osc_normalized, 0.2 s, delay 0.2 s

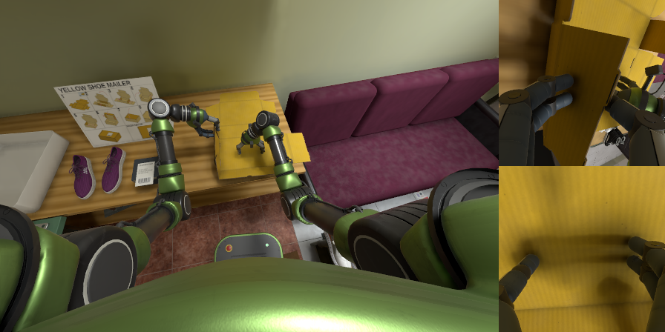R 592 -48 18, 1 -1 -100, 4 -100 1, 100, tips 0 -58 145, 12 59 146, -12 59 146. L 626 118 159, 9 -45 -89, 17 -87 46, 20, tips 0 19 145, 12 -18 146, -12 -18 147. Base. Camera 120 -5 776, 45 -4 -89, -8 -100 0

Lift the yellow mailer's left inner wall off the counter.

[0.000, 0.000, 0.000, 0.000, 0.000, 0.000, -0.55, 0.000, 0.000, 0.000, 0.000, 0.000, 0.000, 0.000, 0.000, 0.000, 0.000, 0.199, 0.054, 0.014, 0.004, -0.001, 0.72, 0.000, 0.000, 0.000, 0.000, 0.000, 0.000, 0.000, 0.000, 0.000, 0.000, 0.000, 0.000]
